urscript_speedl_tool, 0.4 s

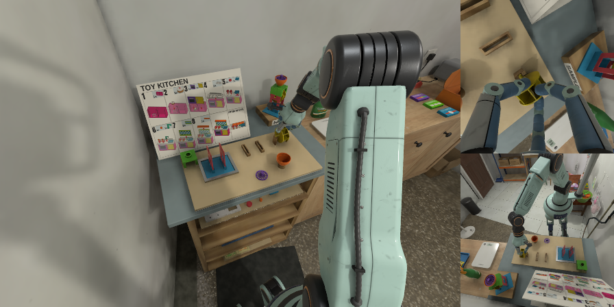R 217 539 668, -14 92 37, 65 -19 74, 17, tips 0 -21 146, 4 2 139, -19 15 145. Camera 634, 0 72 69, 100 0 0

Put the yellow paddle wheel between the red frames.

speedl(in_tool([0.049, -0.004, -0.101, 0.00, 0.00, 0.00]), a=5)
rq_move(252)
set_thumb([0.000, 0.000, 0.000])
set_index([0.002, 0.004, 0.002])
set_middle([-0.007, -0.004, 0.002])
